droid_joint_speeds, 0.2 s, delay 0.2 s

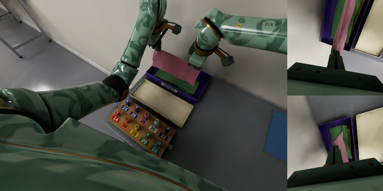R joints 102 10 -107 83 -128 88 -26, 560 -36 198, 34 -9 -94, -91 22 -35, 2. L joints 51 -6 -5 83 128 139 32, 607 157 197, 33 -8 -94, -91 22 -34, 2. Torso joints 358. Base. Camera 122 27 579, 48 20 -86, 39 -92 0

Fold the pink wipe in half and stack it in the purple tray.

[0.00, 0.00, 0.00, 0.00, 0.00, 0.00, 0.00, 1.00, 0.00, 0.00, 0.00, 0.00, 0.00, 0.00, 0.00, 1.00, 0.000, 0.002, 0.000, 0.03]
